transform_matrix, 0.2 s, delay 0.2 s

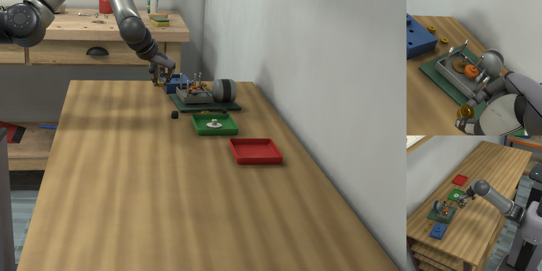R 78 -540 84, 27 8 -96, 32 -95 1, 8, tips 13 25 104, 13 54 106, 6 38 53, -8 36 47. Base. Camera -1640 -605 549, 94 -4 -34, -2 -100 4
matrix: 0.909 0.317 0.271 0.078 0.307 -0.948 0.079 -0.540 0.282 0.011 -0.959 0.084; gripper: 0.008; thumb: 0.013 0.025 0.104; index: 0.013 0.054 0.106; middle: 0.006 0.038 0.053; ring: -0.008 0.036 0.047
base: 0.000 0.000 0.000

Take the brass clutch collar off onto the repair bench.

matrix: 0.909 0.318 0.268 0.077 0.306 -0.948 0.083 -0.538 0.281 0.007 -0.960 0.024; gripper: 0.000; thumb: 0.014 0.033 0.102; index: 0.014 0.045 0.103
